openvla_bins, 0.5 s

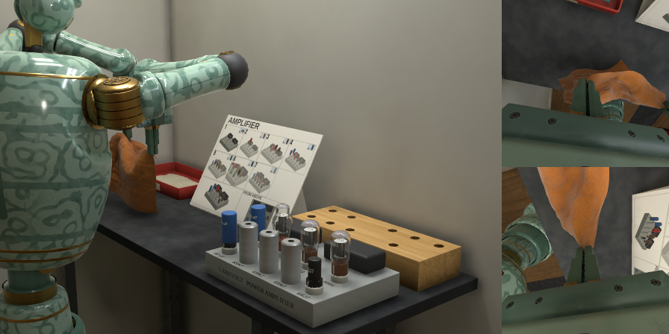R -274 -47 1959, 1 97 25, 78 -16 60, 2. L -370 -99 2100, 2 97 24, 63 17 -76, 2. Base. Camera 624, 0 -97 -24

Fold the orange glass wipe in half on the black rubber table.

107 114 108 128 128 128 8 108 102 105 128 128 129 8 128 128 128
